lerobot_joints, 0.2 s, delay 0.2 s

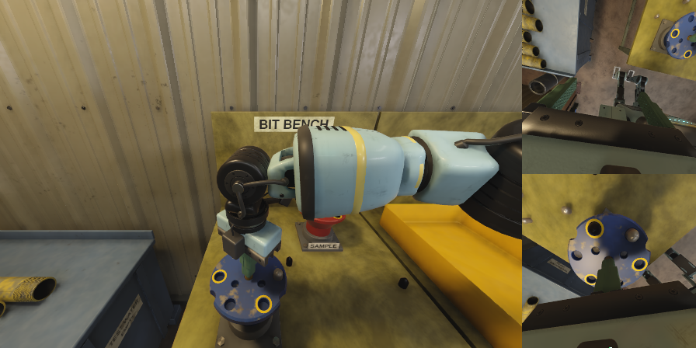R joints 145 9 -101 93 -68 81 -61, 466 25 160, 2 2 -100, -62 -78 -3, 0. L joints 36 133 36 113 -33 100 -138, 312 296 384, 0 0 -100, 0 -100 0, 110. Torso joints 338. Base. Head 0 24. Camera 227 0 473, 91 0 -41, 0 -100 0
{"right_j1.pos": 145.3, "right_j2.pos": 9.1, "right_j3.pos": -101.1, "right_j4.pos": 93.0, "right_j5.pos": -67.9, "right_j6.pos": 81.1, "right_j7.pos": -61.3, "right_grip.pos": 0, "left_j1.pos": 36.2, "left_j2.pos": 133.4, "left_j3.pos": 35.8, "left_j4.pos": 113.1, "left_j5.pos": -33.5, "left_j6.pos": 100.3, "left_j7.pos": -138.3, "left_grip.pos": 100, "t1.pos": 337.6, "forward.pos": 0.0, "left.pos": 0.0, "turn_left.pos": 0.0, "pan.pos": 0.0, "tilt.pos": 24.2}

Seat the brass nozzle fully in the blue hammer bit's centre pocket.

{"right_j1.pos": 145.7, "right_j2.pos": 8.6, "right_j3.pos": -100.6, "right_j4.pos": 92.4, "right_j5.pos": -67.1, "right_j6.pos": 82.6, "right_j7.pos": -61.5, "right_grip.pos": 0, "left_j1.pos": 36.4, "left_j2.pos": 133.4, "left_j3.pos": 35.8, "left_j4.pos": 113.0, "left_j5.pos": -33.3, "left_j6.pos": 100.5, "left_j7.pos": -138.3, "left_grip.pos": 100, "t1.pos": 337.0, "forward.pos": 0.0, "left.pos": -0.1, "turn_left.pos": 0.0, "pan.pos": 0.0, "tilt.pos": 24.2}
